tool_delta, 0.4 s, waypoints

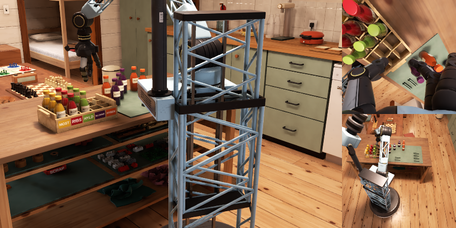R -423 459 1943, 0 100 8, 7 -8 99, 54, tips 0 -40 176, 30 122 159, 0 38 178, -30 121 160. Base. Camera 1464, 0 33 95, 100 0 0

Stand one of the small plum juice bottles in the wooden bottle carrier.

R386604505500500500501t500500500i500504496m500500500r500501499 B500500500
